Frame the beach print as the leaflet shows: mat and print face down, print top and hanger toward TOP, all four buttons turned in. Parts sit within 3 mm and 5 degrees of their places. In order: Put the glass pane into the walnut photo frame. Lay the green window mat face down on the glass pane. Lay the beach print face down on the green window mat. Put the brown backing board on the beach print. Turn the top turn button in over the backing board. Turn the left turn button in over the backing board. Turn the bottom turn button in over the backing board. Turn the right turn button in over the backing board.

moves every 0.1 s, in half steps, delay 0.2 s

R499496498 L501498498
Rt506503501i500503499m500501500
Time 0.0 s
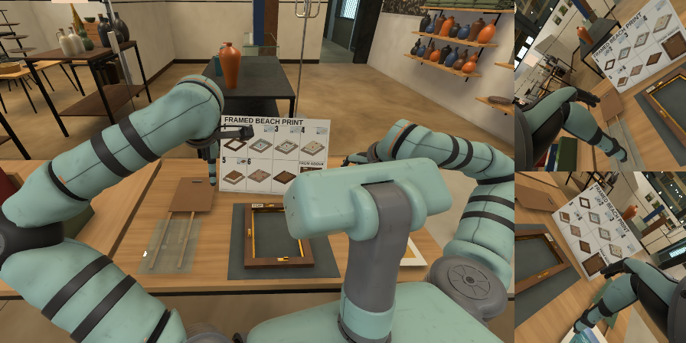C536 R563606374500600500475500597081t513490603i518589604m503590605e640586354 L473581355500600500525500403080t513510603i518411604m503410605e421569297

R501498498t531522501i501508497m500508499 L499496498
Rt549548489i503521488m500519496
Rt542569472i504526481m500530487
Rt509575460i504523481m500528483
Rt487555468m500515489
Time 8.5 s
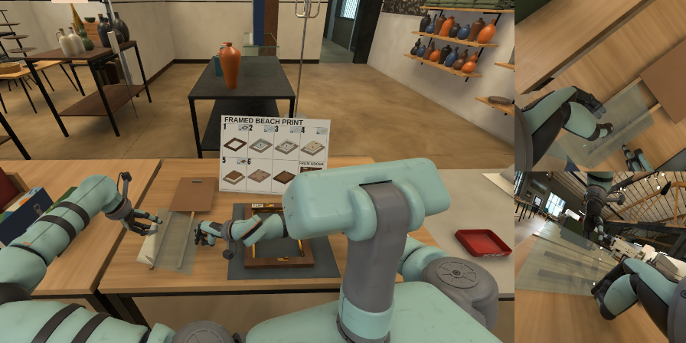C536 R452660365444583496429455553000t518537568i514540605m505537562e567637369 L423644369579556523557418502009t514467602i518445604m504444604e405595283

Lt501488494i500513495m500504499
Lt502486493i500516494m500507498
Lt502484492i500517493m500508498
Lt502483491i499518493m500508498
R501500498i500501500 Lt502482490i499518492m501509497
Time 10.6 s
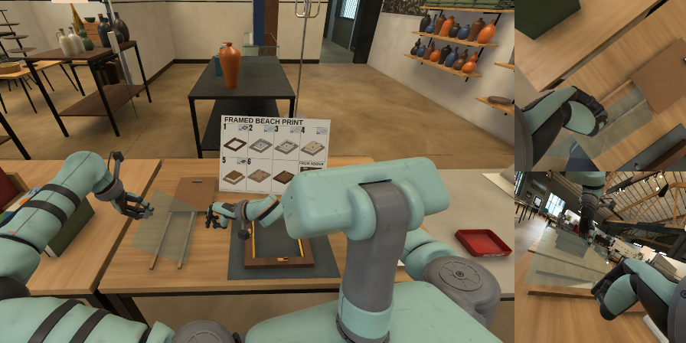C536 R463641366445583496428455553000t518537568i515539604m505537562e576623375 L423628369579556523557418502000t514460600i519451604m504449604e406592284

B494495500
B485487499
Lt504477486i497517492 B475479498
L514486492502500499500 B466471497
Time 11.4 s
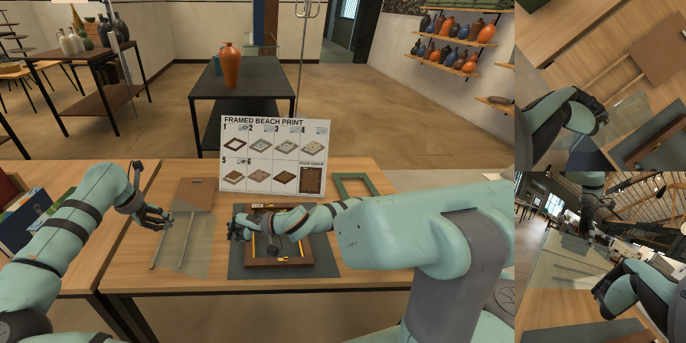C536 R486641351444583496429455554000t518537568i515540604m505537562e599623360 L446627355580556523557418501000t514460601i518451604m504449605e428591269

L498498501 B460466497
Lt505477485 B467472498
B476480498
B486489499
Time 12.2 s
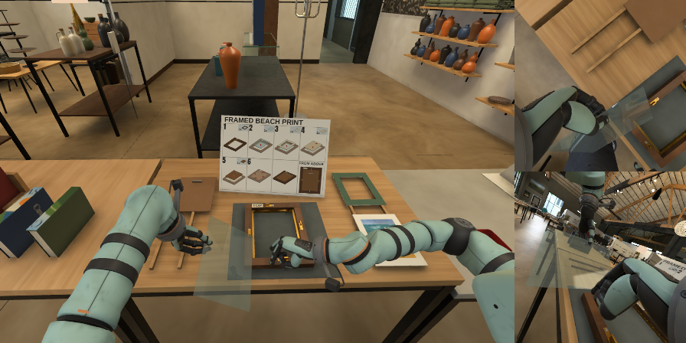C536 R509642336445583497429455555000t518537568i515540604m505537562e622623343 L468628340580556522557418500000t514460601i518451604m504449605e450592255

hold
hold
hold
hold
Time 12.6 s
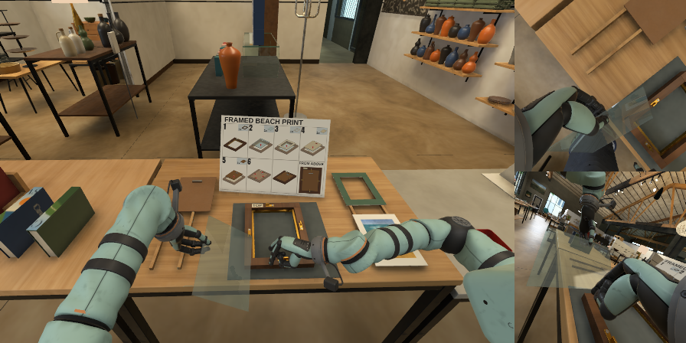C536 R509641335445583496429455554000t518537568i515540604m505537562e622623343 L469627340580556522557418500000t514460601i518451604m504449605e450592255

R516496504499500496500 L509492508501500498500t506477485
R534496509496500493500 L520486519503500497500
R562496519493502490500 L536482537505498494500
R585496526489502485500 L548480554507498489500
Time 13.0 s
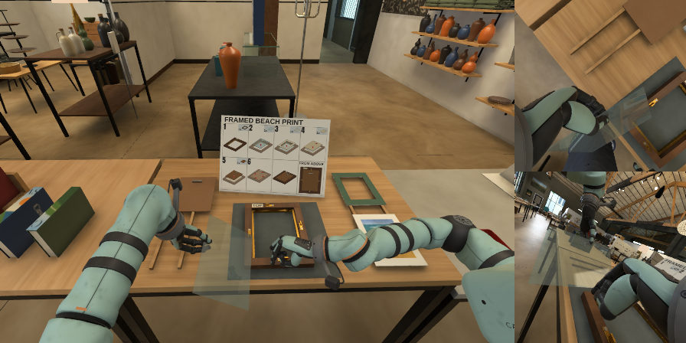C536 R512641337447585495428458555000t518537568i515540604m505537562e625621344 L470627342581554522556417499000t515460601i518451604m504449604e451592257

R595498530488502481500 L554482561505500490500
R597498531486502481500 L554484561503500491500
R597496529488502481500e579450493 L553488559504500493500
R596496527488504481500 L553492557503500495500
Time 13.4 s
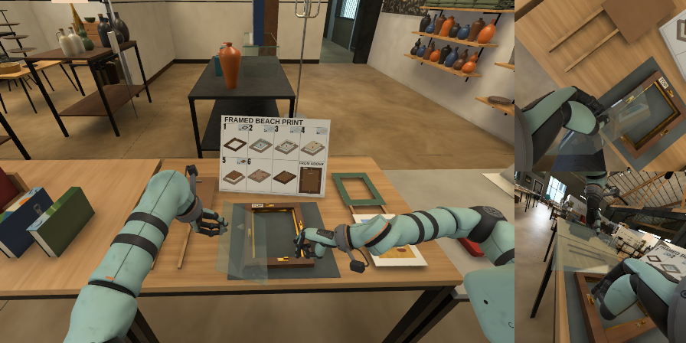C536 R532642343457590488425472560000t518537568i515540604m505537562e642613345 L481624355584548524550413497000t515460601i518451604m504450604e454593269

R598496527488504483500 L553492557501500496500
R599498529488504483500 L553494559
R597500529488504483500 L553496557
R591500525491504484500 L550498554502498501500
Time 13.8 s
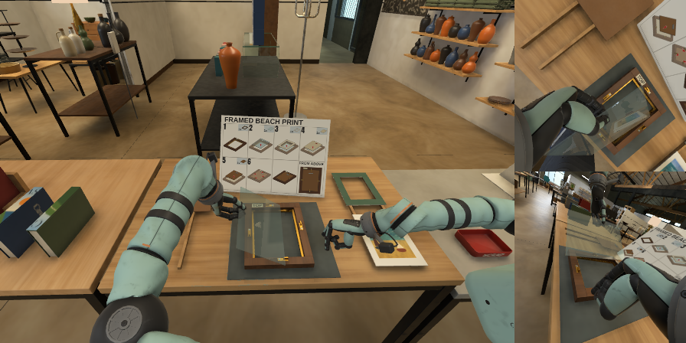C536 R553642349468593482424487564000t518537568i515540604m505537562e659605341 L492623368586545524547412496000t515460601i518451604m504450604e460593282

R575498519492504488500 L542498542503498503500
R554496513493502492500 L530496529
R533496507496502495500 L517496516
R516496504499502496500 L509496508
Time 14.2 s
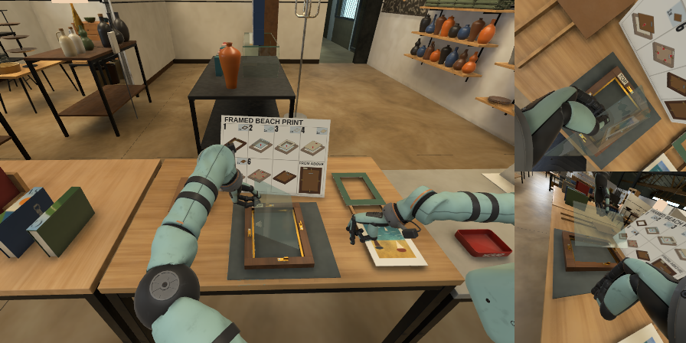C536 R570642354476594477425497566000t518537568i515540604m505537562e671602335 L501623379585546525549413496000t515460601i518451604m504450604e468594292

R506496500 L504496501502498499500
hold
R501498498
hold
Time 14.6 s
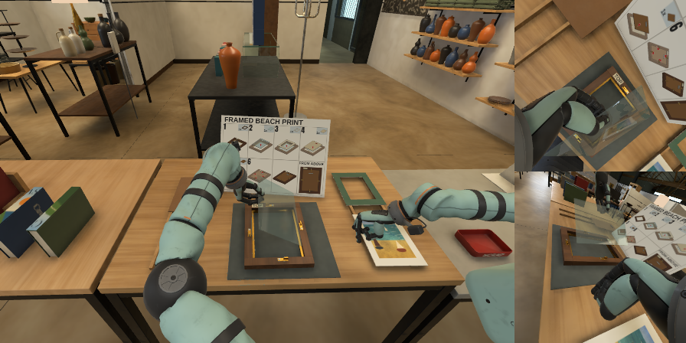C536 R572642354477594476426499567000t518537568i515540604m505537562e672601334 L502623380585546526549413495000t515460601i518451604m504450604e468594293

hold
hold
L499498496500500500500
R499496496
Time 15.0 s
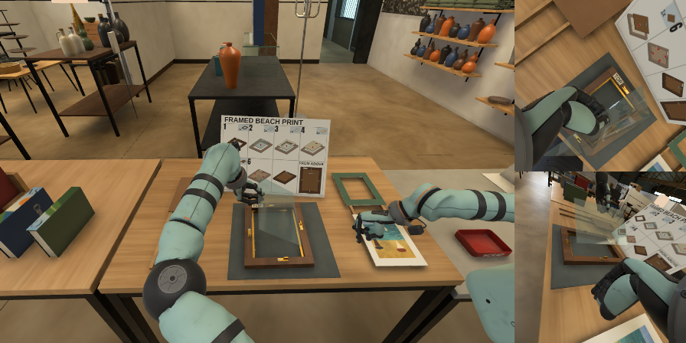C536 R572643354477594476426499567000t518537568i515540604m505537562e672601334 L502623380585546526549413495000t515460601i518451604m504450604e468594293

hold
L501496496
hold
hold
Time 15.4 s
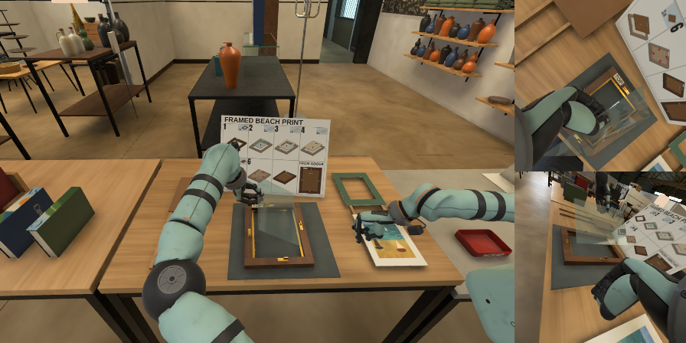C536 R572642354477594476426499567000t518537568i515540604m505537562e672601334 L502624380585546526549413495000t515460601i518451604m504450604e468594293

L501516496500500494500
L500538494501500489500
L498546492502498487500
L498542492502498487500
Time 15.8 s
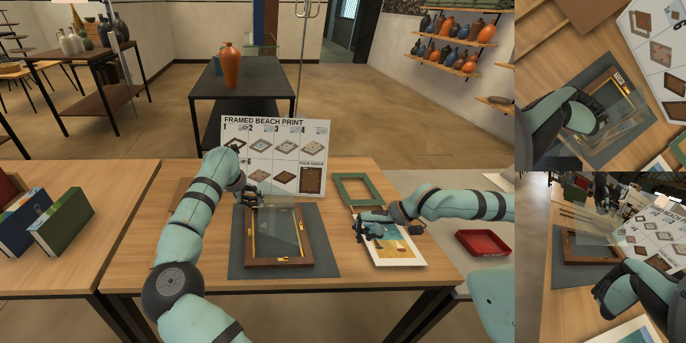C536 R572642354477594476426499567000t518537568i515540604m505537562e672601334 L502628379587543526546411495000t515460601i518451604m504450604e467597292

L500534494502500491500
L500526494
L502516493499500498500
L502510493497500497500
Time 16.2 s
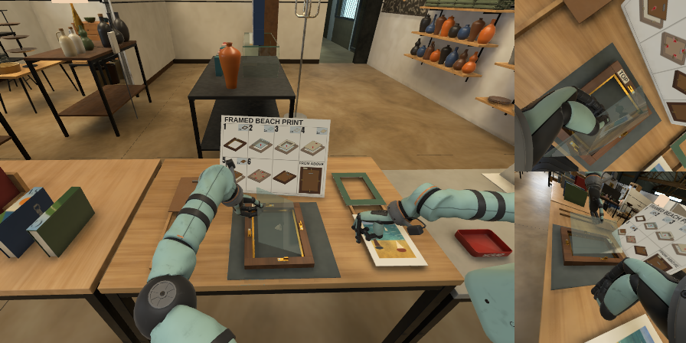C536 R571642354477594476426499567000t518537568i515540604m505537562e672601334 L502636379589537527540408494000t515460601i518451604m504450604e464602290

L501510496494500495500
L499512498493500496500
L499516504488500495500
L498520509484500494500
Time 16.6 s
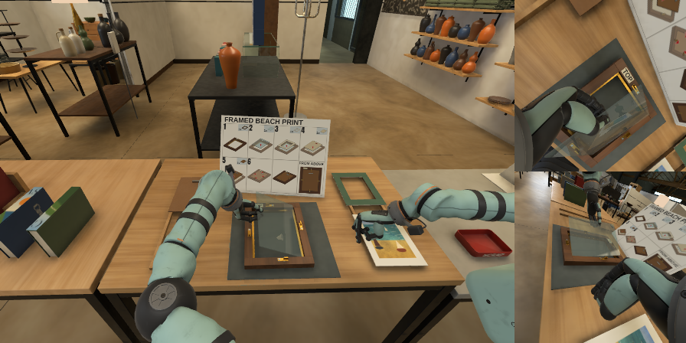C536 R572642354477594476426499567000t518537568i515540604m505537562e672601334 L502640378590536525538407498000t515460601i518451604m504450604e464604291

L500518508486500494500
L500514506492500494500
L501508502496500495500e513526517
L501504498t504481489i499513494m500508496e507524510
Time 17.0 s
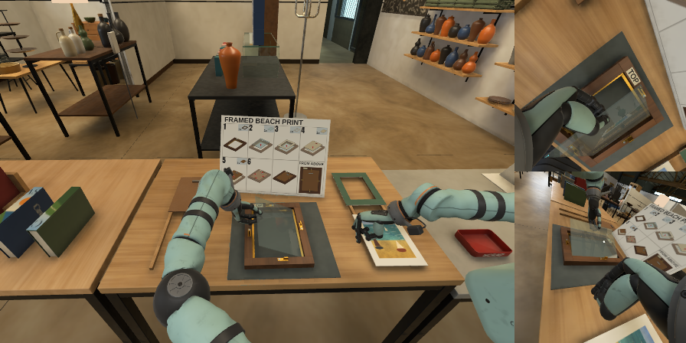C536 R572642354477594476426499567000t518537568i515540604m505537562e672601334 L501644380591534522533406507000t515460601i518451604m504450604e469607296

L499502496500500506500t501493497i499505498m500503499
L499500496501500518500t500501500i500499500m500499500
R501498498 L497500497501500525500
L497500497499500525500
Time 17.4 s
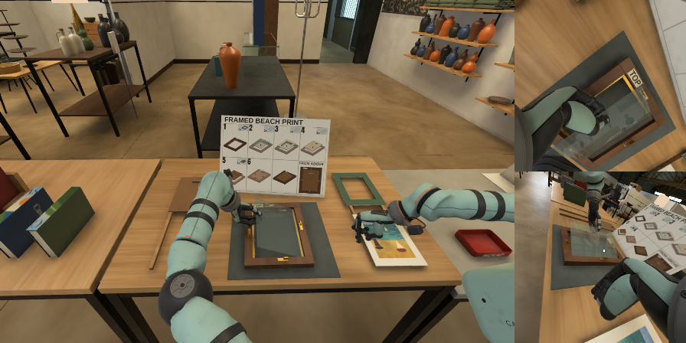C536 R571642354477594476426499567000t518537568i515540604m505537562e672602335 L501646381589539522539408507000t515461601i518450605m505449605e469608297

L498502499497500526500t500501500i500501500
L499502498498500528500t500504501i500497500m500497500
L501504498499500532500t500505501i500496500m500495500
L503506497500500534500t500503500i500497499
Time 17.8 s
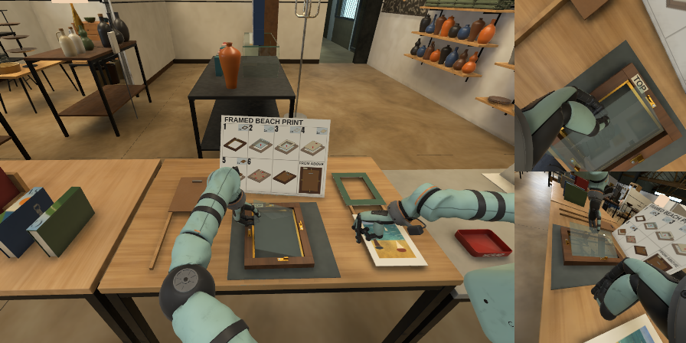C536 R571643354477594476426499567000t518537568i515540604m505537562e672602335 L500648381580556521556418508002t515463601i518448605m505447605e470604298

L505506496498500534500t499512502i500492500m500492500
L505506496498500534500t499514502i499490500m499493500
L508504498498500534500t498513502i499490500m499496500
L510502499498500534500t499508501m499500501
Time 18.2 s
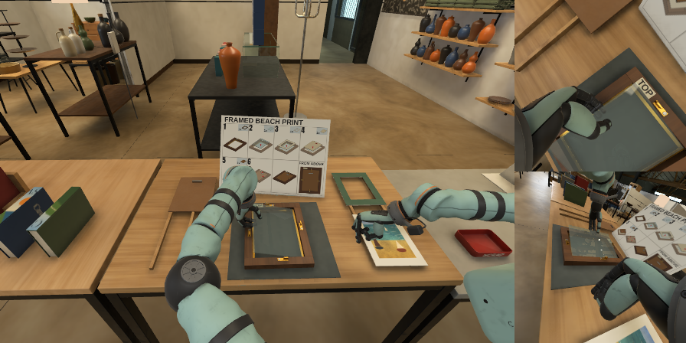C536 R572642354477594476426499567000t518537568i515540604m505537562e672602335 L500651381563575520575435509022t514473603i518438605m504439605e473601300

L510502497500500534500t499510500i499492499m500496500
L510500497500500534500t499508500i499492499m500495500
L508498498500500534500i500494500m500495500
L506500498499500532500t500504500i500496500m500496500
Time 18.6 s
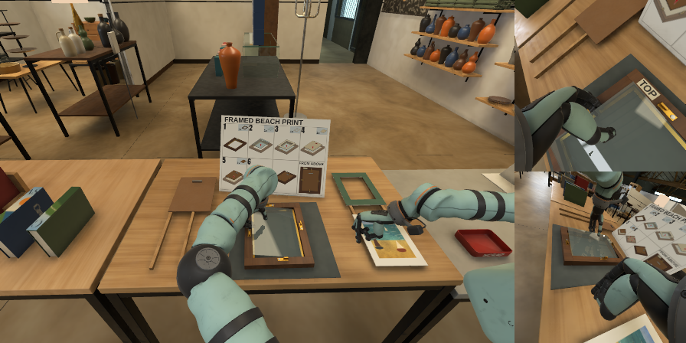C536 R572642354477594476426499567000t518537568i515540604m505537562e672602335 L501652381542589520589456509040t513485604i517429604m504435605e479597303

L496500499499500519500t500503501m500496500
L487498498i501504501
L484498496t500501500i501506501
L490498495
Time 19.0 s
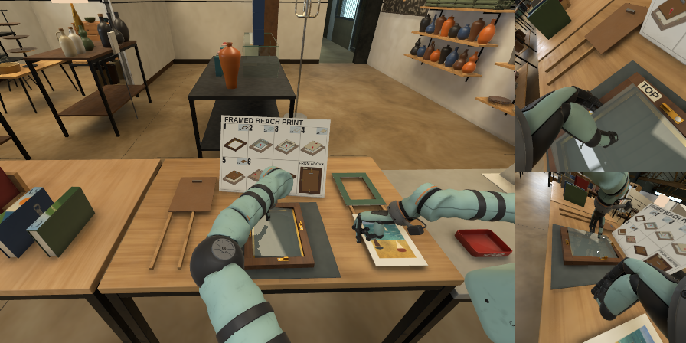C536 R572642354477594476426499567000t518537568i515540604m505537562e672602335 L500653381528594520595469509048t512489605i517426605m504431605e482596305

L501500496i500503500
L510500499m500499500
L516500499
L518500499m499500501
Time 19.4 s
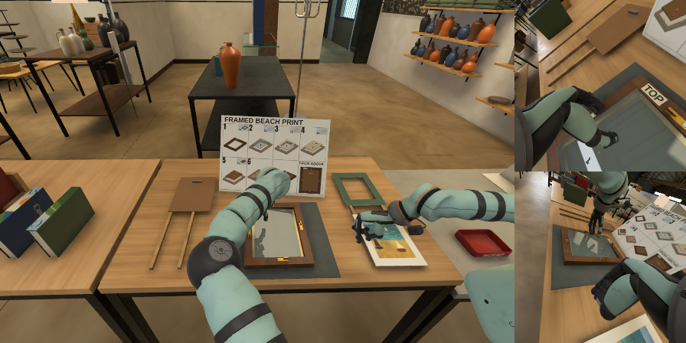C536 R572642354477594476426499567000t518537568i515540604m505537562e672602335 L499653381528594520595469509046t512489604i518431605m504430605e482596305

L514500498m499501501
L508494498
L501472498
L501448498500500500500m500501500
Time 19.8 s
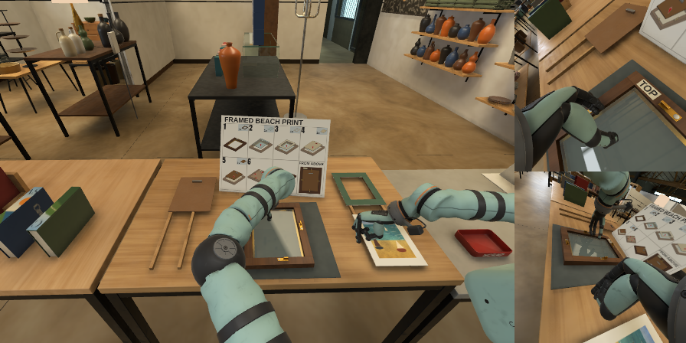C536 R572643354477594476426499567000t518537568i515540604m505537562e672602335 L502653381528594520595470509045t512489604i518432605m503431605e483596305

L501436498
L501436498
L501460496
L499486496
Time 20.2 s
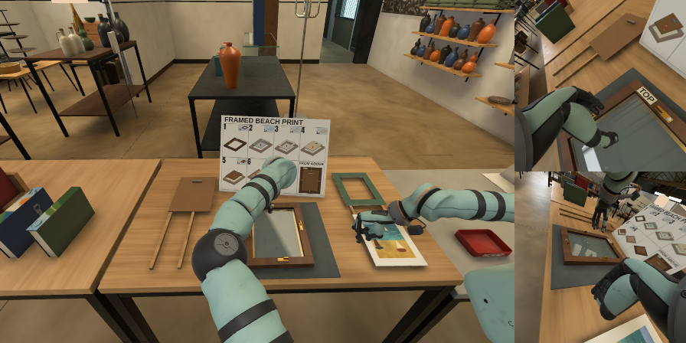C536 R572642354477594476426499567000t518537568i515540604m505537562e672602335 L502641381528594520595470509045t512489604i518432605m503431605e484590304

L499496498
hold
B501500499
B506500490
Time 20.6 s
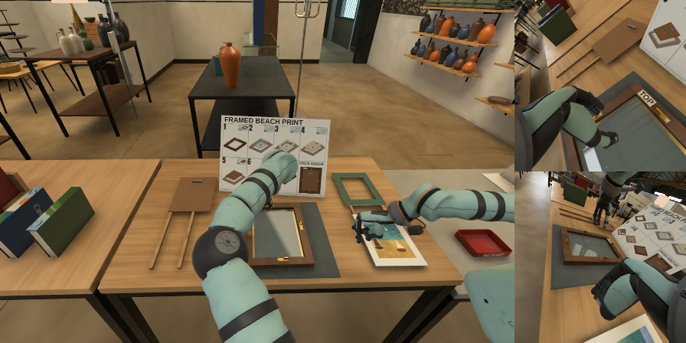C536 R572643354477594476426499567000t518537568i515540604m505537562e672602335 L502639381528594519595470509045t512489604i518432605m503432605e484589304

B515501474
B526502457
B533502445
B537502439
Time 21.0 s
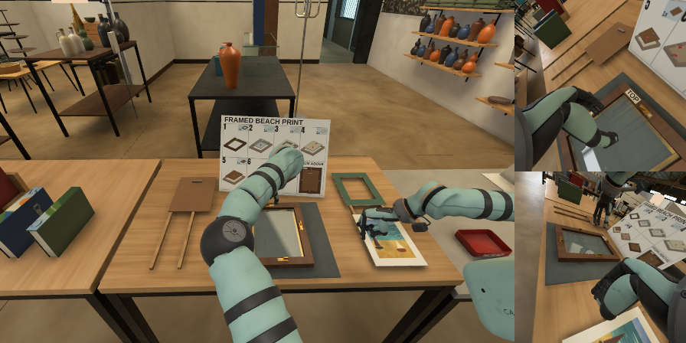C536 R579642360476595478431499572000t518537568i515540604m505537562e678602334 L512639392530594518595469502045t512489604i518432605m503432605e489589318

B536502441
B531502449
B522502463
B511501481
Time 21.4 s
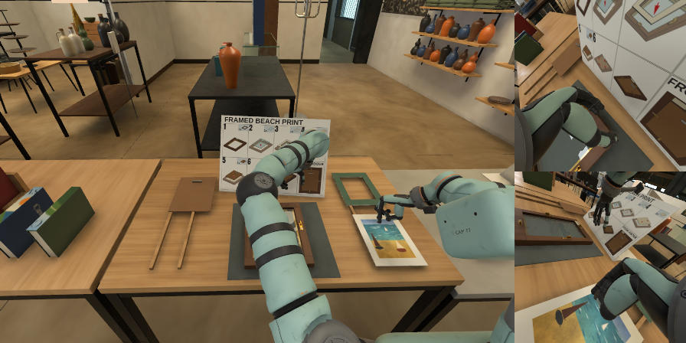C536 R599643376472594482444499583000t518537568i515540604m505537562e691602331 L538640419532594512594470486045t512489604i518432605m503432605e502589348

hold
hold
hold
hold
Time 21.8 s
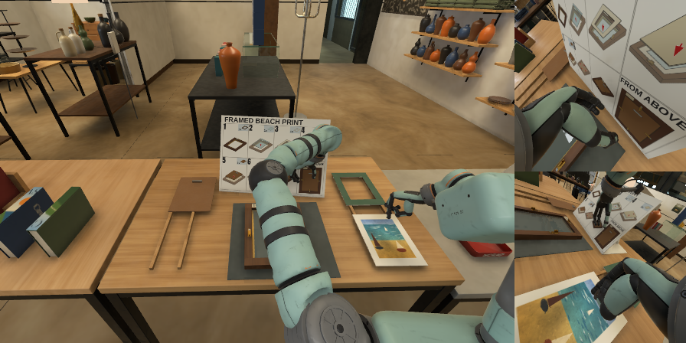C536 R603642376472594484447499585000t518537568i515540604m505537562e694601330 L544639421533594511594470482045t512489604i518432605m503432605e505589353

hold
hold
hold
R501496502 L504494493504508501500t500499500i500501500m501501500
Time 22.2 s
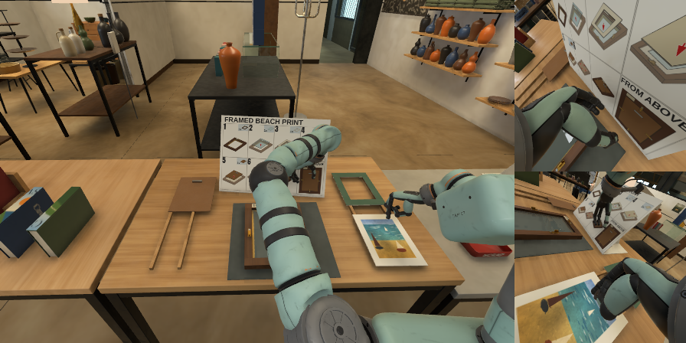C536 R603643377472594483447499585000t518537568i515540604m505537562e694602330 L543639422533594511594470482045t512489604i518432605m503432605e505589353

R503500511 L510496493507520504500t500495500i500505500m501505500
R508502525502502499500 L519494492514536506500m500505500
R509502535504504499500 L528492489521552506500t500496500i500505500m500505500
R510500539 L531490486523560508500t500499500i500502500m500501500
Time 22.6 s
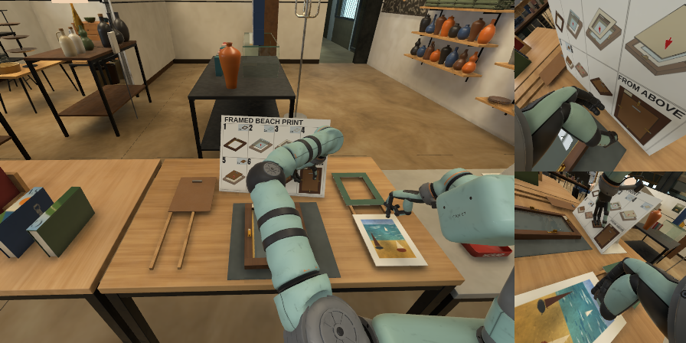C536 R604643380472595484447499585000t518537568i515540604m505537562e693603331 L546639421532594512590474466038t512486604i518435605m504435605e502589352

R512500538504502501500 L531486484525560507500t501492499i500505499m500503499
R512502538504504501500 L532486482525560505500t500499500i500502500m500502500
R512502538504504499500 L532488482523560506500t500494499i500504499m500503499
R510502539504504499500 L531490484523560508500t501483496i500511498m500507499
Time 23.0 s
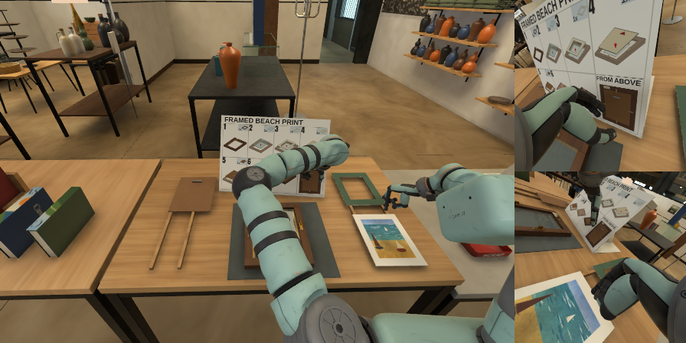C536 R606644389471595487449497586000t518537568i515540604m505537562e692605332 L553637418532594514566489426029t513481604i518440605m504439605e493592350

R510502541504504501500 L531492486525560507500t500497500i500502500m500501500
R512502540504504501500 L531494486527558506500t500506501i500496501m500498500
R512502540504504499500 L530496489528558508500m500497501
R512502540504504499500 L529498493530558510500
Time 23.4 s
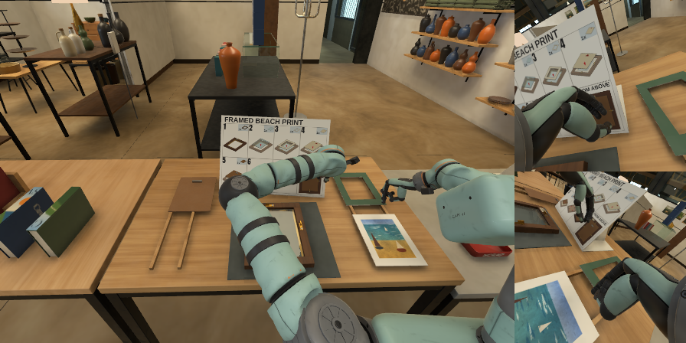C536 R609645399471595490452495587000t518537568i515540604m505537562e690607335 L560635415533593517527508404021t513476603i518443604m504441605e487597347

R513502542504504501500 L530504497532556509500
R513504542506504500500 L529508500532554509500e489530497
R513504542506504500500 L529512506534554509500e491528498
R513504542506504500500 L530516510538552507500e496532501
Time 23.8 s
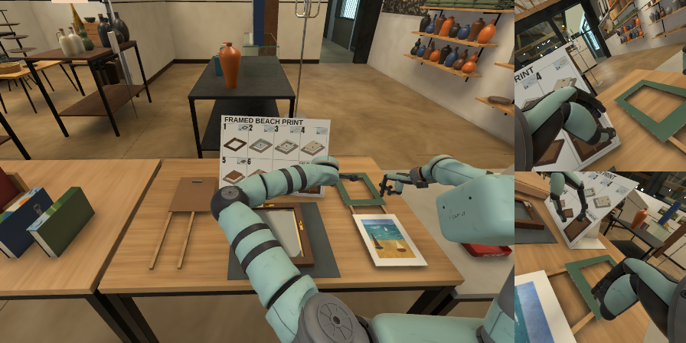C536 R612646409471595493454492588000t518537568i515540604m505537562e687609337 L567636415534591524483531407030t513482604i518439605m504440605e482603346

R513506544504506499500 L529520514539550505500
R513506544504506499500 L527524519541548504500
R515510542506504500500 L523528522543544504500
R514510540506504500500 L524528524543542504500
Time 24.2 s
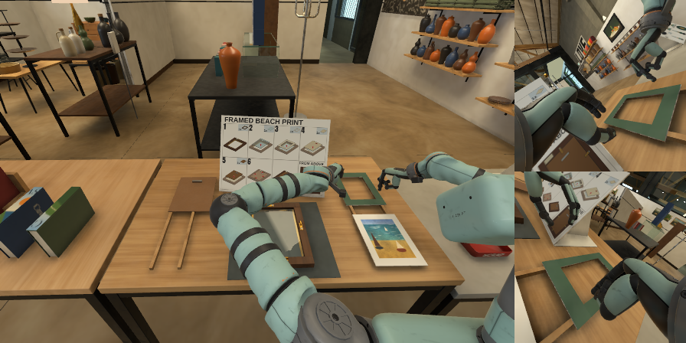C536 R615648419471596497457490590000t518537568i515540604m505537562e682612341 L574641419541584536449554433030t513482604i518439605m504440605e482610347

R512510538506506500500 L523526522543540504500
R512510538506506498500 L521526521540536502500
R512512534506506498500 L518524518539534503500
R510510526 L514520510531530505500
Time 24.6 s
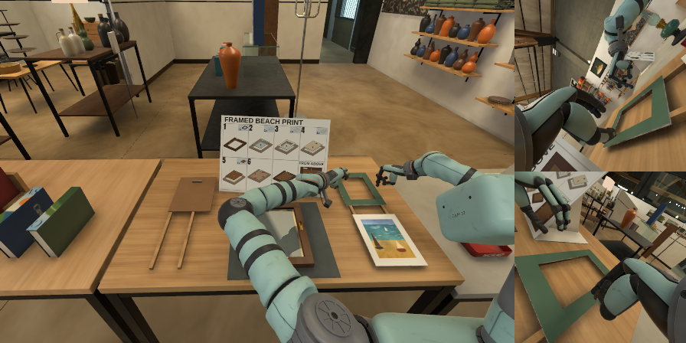C536 R618651429471596501460487591000t518537568i515540604m505537562e678615343 L579647424551572547432567471030t513482604i518439605m504440605e488615350

R508508519504504499500 L512512505522522504500
R503502511 L508504500513514502500
R501498504 L504500499507506502500
L501498498502502501500
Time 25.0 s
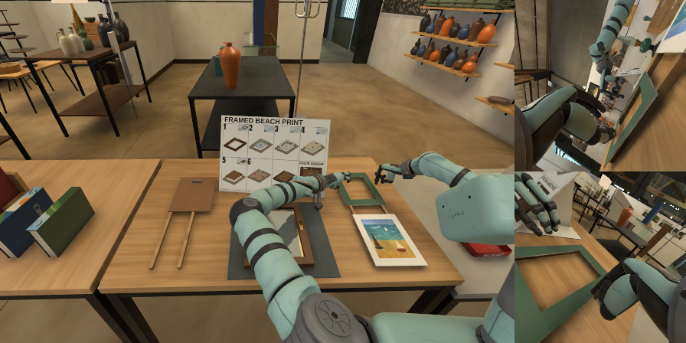C536 R620654434472596504462485591000t518537568i515540604m505537562e674617345 L582650427558564550427568497030t513482604i518439605m504440605e493617352

hold
L499496498
hold
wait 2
R499504496
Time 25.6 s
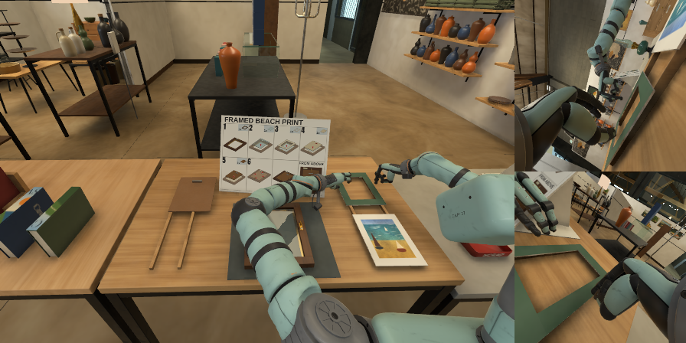C536 R620654434472596504462485591000t518537568i515540604m505537562e674617345 L582650427558564550427568498030t513482604i518439605m504440605e494617353

R499510496
R499514498
R499514498
R499510498
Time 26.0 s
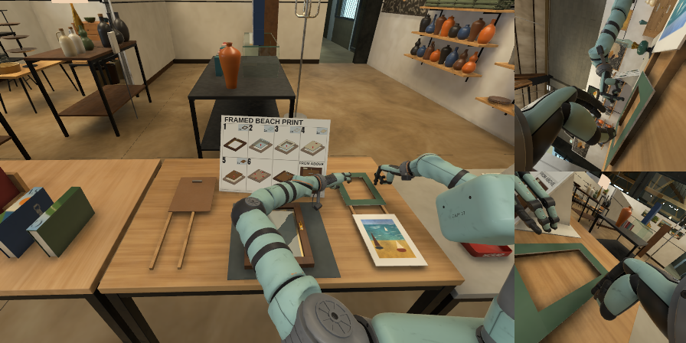C536 R620656434472596504462485591000t518537568i515540604m505537562e674618345 L582650427558564550427568498030t513482604i518439605m504440605e493617353

R501506496
R501504496i500503501
R501504498 L499498498
R501506498
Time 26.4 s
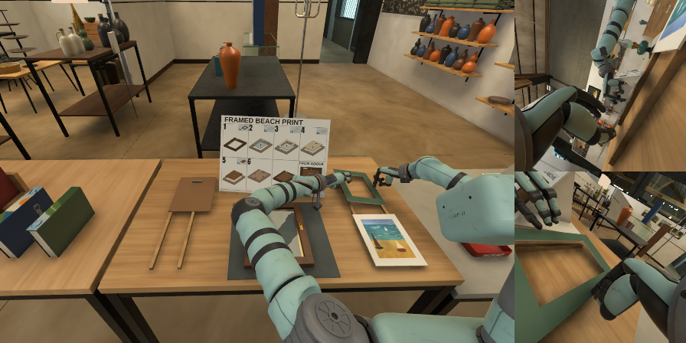C536 R620658434472596504462485591000t518537568i514540604m505537562e674619345 L582650427558564550427568498030t513482604i518439605m504440605e494617353

R501508498i499503501
hold
R499510498
Ri499502501
hold
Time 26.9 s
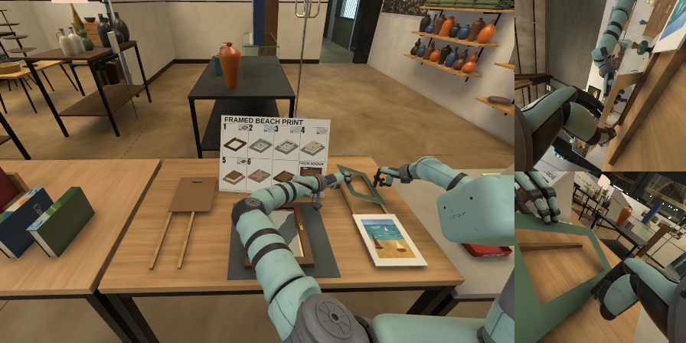C536 R620658434471596505462484591000t518537568i515540604m505537562e674620345 L582650427558564550427568498030t513482604i518439605m504440605e494617353

Ri500501500
Ri500501500
R501510496i499500500
Ri500501500
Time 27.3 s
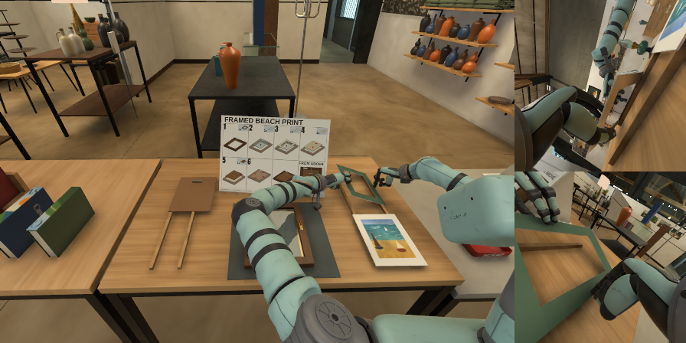C536 R620658434471596505462484591000t518537568i515539604m505537562e674620345 L582650427558564550427568498030t513482604i518439605m504440605e494617353

Ri500501500
Ri500499500
Ri499500500
R499510496499500498500
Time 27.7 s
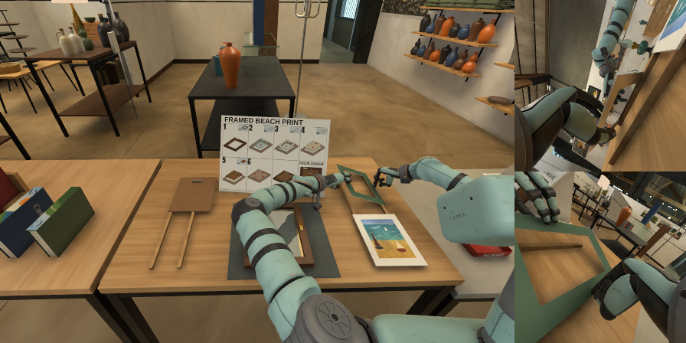C536 R620658434471596505463484591000t518537568i515540604m505537562e674620345 L582650427558564550427568498030t513482604i518439605m504440605e494617353

Ri500502500
Ri500501500 L501498502
Ri499503500
Ri499503501
